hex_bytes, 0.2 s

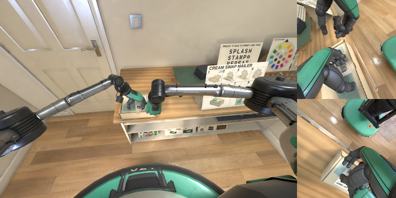R 36 451 344, -9 59 80, 4 80 -59, 24, tips 15 27 124, 24 67 125, 6 66 125, -10 40 66, -21 39 60. L -76 507 350, -15 99 -8, -97 -16 -16, 62, tips 15 -9 124, 21 -86 125, 5 -86 126, -12 -86 121, -28 -88 110. Base. Head -6 48. Camera 1399, 0 77 64, 100 0 0

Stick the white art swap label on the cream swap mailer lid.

800800800800800800BEF8008008008008008008008008008008008008008008007D97FF8057F88057E05A0800800800800800800800800800800800800800800800800800800800800
